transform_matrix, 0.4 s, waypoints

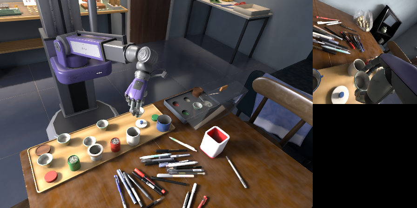R 684 101 119, 0 0 -100, 61 -79 0, 44, tips 15 18 121, 23 78 123, 6 76 123, -8 28 68, -16 30 59. Base. Camera 1216 -217 682, -61 47 -64, 54 84 10
matrix: 0.791 0.612 0.001 0.684 0.612 -0.791 -0.001 0.101 0.000 0.002 -1.000 0.119; gripper: 0.044; thumb: 0.015 0.018 0.121; index: 0.023 0.078 0.123; middle: 0.006 0.076 0.123; ring: -0.008 0.028 0.068; little: -0.016 0.030 0.059
base: 0.000 0.000 0.000

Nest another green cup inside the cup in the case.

matrix: 0.688 0.725 0.002 0.696 0.725 -0.688 0.004 0.220 0.004 -0.001 -1.000 0.122; gripper: 0.029; thumb: 0.015 0.031 0.119; index: 0.023 0.073 0.122; middle: 0.006 0.067 0.121; ring: -0.008 0.028 0.064; little: -0.016 0.031 0.058
base: 0.000 0.000 -0.001
